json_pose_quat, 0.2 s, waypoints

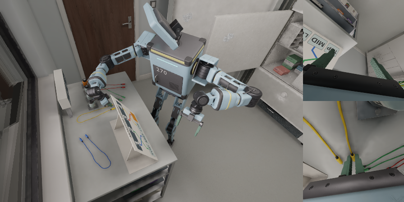R 458 -285 15, -42 20 -88, -43 -90 0, 11. L 440 340 199, 42 -1 -91, 1 100 -1, 110. Base. Camera 1050 454 1031, -59 -36 -73, -56 83 5
{"right": {"position": [0.458, -0.285, 0.015], "rotation": [0.054, -0.947, 0.214, 0.234], "gripper": 0.011}, "left": {"position": [0.440, 0.340, 0.199], "rotation": [0.215, 0.002, 0.977, -0.003], "gripper": 0.110}, "base": [0.000, 0.000, 0.000]}

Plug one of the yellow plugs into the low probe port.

{"right": {"position": [0.458, -0.283, 0.019], "rotation": [0.057, -0.947, 0.213, 0.233], "gripper": 0.000}, "left": {"position": [0.441, 0.339, 0.199]}}
